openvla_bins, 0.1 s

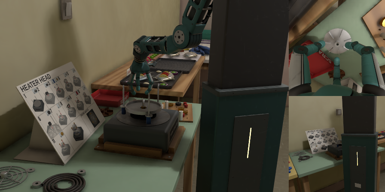R -23 -26 1591, -1 96 29, 17 29 -94, 59, tips 0 -44 153, 30 17 153, -29 17 153. Base. Camera 517, 1 -95 -30

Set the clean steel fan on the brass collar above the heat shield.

128 129 129 128 128 128 67 128 131 128 128 128 128 128 128 128 128 128 128
